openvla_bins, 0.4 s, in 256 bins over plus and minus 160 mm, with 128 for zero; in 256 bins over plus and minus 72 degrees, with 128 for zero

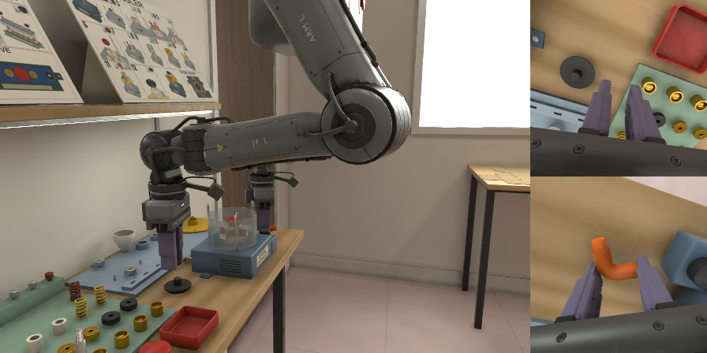R -6 145 1095, 2 99 17, 15 16 -98, 42. L -175 157 740, 1 98 19, -15 19 -97, 21. Base. Camera 383, -1 -98 -19

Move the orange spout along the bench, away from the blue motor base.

133 126 133 127 99 122 88 128 128 128 128 128 128 56 128 128 128
